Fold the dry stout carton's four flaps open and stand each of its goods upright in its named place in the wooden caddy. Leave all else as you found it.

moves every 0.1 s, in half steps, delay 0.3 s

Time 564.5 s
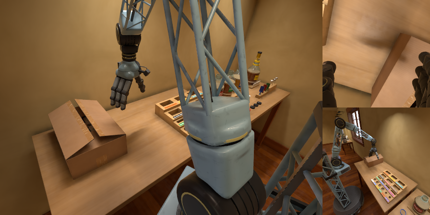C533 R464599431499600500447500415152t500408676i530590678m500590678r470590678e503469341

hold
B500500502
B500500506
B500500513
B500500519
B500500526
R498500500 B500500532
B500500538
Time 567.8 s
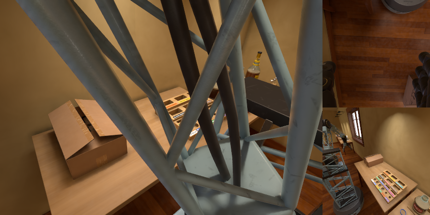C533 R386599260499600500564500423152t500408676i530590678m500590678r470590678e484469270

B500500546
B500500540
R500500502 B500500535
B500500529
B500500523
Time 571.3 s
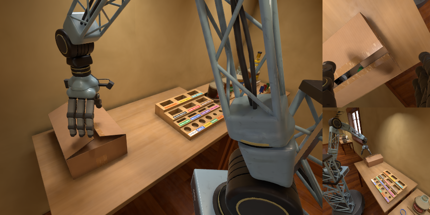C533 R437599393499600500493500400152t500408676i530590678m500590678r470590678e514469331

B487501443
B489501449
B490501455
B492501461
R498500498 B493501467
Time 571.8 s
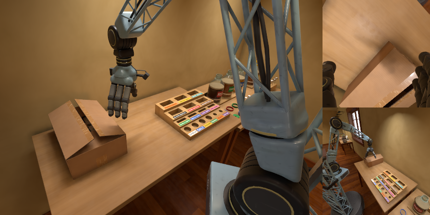C533 R467599420499600500471500404152t500408676i530590678m500590678r470590678e527469342

B494501473
B495501480
B497501487
R498500498 B499501494
hold
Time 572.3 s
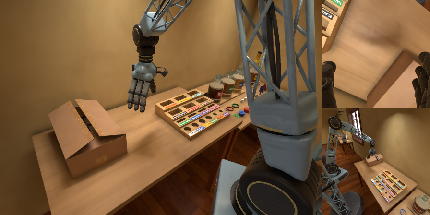C533 R483599430499600500461500408152t500408676i530590678m500590678r470590678e534469346

hold
hold
R479502493500502500500 B500500500
R454506485500506500500
R423510476500510500500
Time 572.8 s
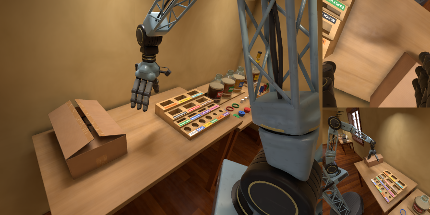C533 R485599431499600500459500409152t500408676i530590678m500590678r470590678e536469346

R401512471500514500500
R386512464500516500500
R374514461500518500500
R371514460500518500500
R371516460500518500500
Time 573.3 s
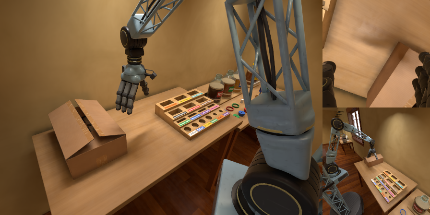C533 R467601425499600500451500413152t500408676i530590678m500590678r470590678e529471347

R373516458502516500500
R373516458500516500500
R371514458500518502500e423544490
R371514460500518502500
R371514460502516502500
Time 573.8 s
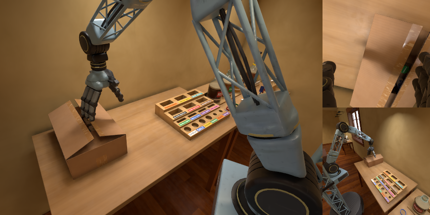C533 R430605413501600500436501423152t500408676i530590678m500590678r470590678e507482347

R374516463502516502500
R384516464500516502500
R398512468500514502500
R425508476500510502500
R452506485500506502500
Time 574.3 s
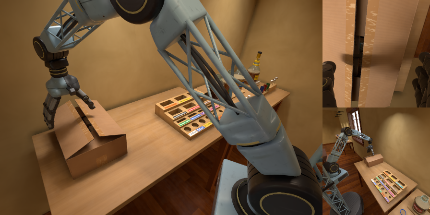C533 R396609402501600500425500434152t500408676i530590678m500590678r470590678e486497344

R477502494502504502500
hold
R500498500500500500500
hold
hold
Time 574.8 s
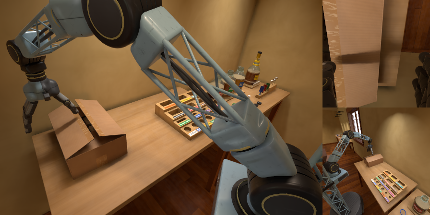C533 R384610398500600500421500439152t500408676i530590678m500590678r470590678e479504343

R508516501
R514534502
R517542507
R517540511
R514534512
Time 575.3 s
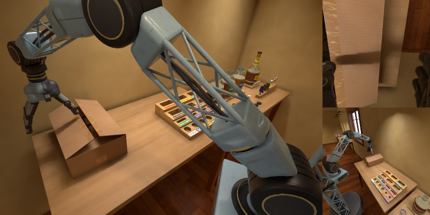C533 R385612398500600500421500439152t500408676i530590678m500590678r470590678e479504344

R515528510
R515514510e500498498
R519502511
R520488515
R523478520
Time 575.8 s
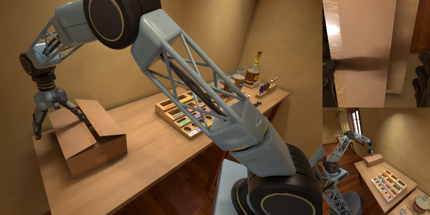C533 R389622401500600500421500439152t500408676i530590678m500590678r470590678e478506346

R525468520
R527464520t500498499
R536460528t500497499
R547456535t500497499
R558458545t500498499
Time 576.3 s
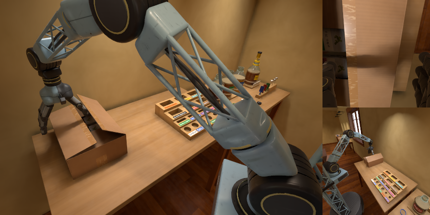C533 R394616405501600501421501438152t500409677i530590678m500590678r470590678e481502346

R567468551
R571482555
R571492553
R569508551
R567522551
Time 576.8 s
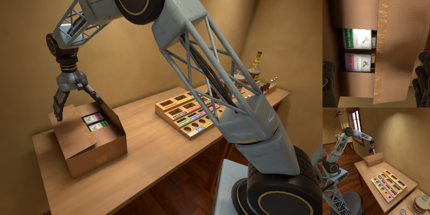C533 R409607416500600500421500439152t500407676i530590678m500590678r470590678e491494349

R562536548
R555550541e505508523
R546564533e497516522
R535568525t500501500e492520523
R524560518
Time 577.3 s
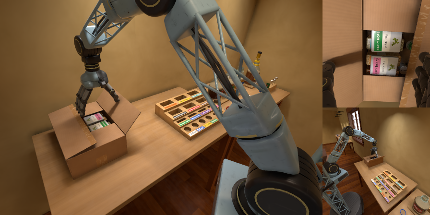C533 R426612430500600500421500439152t500407676i530590678m500590678r470590678e498491356

R511546508
R504528503
R502510500t500499500
R502484500
R500466500
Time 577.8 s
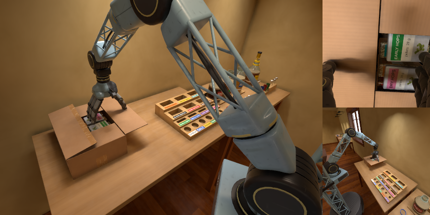C533 R432627435500600500421500439152t500408676i530590678m500590678r470590678e497496361

R500472500
hold
R500500500
hold
R500496500t500502500i500499500m500499500r500499500
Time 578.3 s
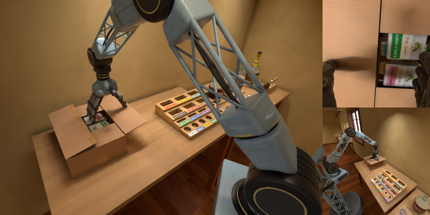C533 R433623435500600500421500439152t500407676i530590678m500590678r470590678e498495360

R500480500498500502500t500506500i500495500m500495500r500495500
R498460498495500505500t500509500i500492500m500492500r500492500
R487438490490502515500t500510500i500490500m500490500r500490500
R471430477482500524500t500510500i500490500m500490500r500490500
R445446459472500536500t500509500i500490500m500490500r500490500
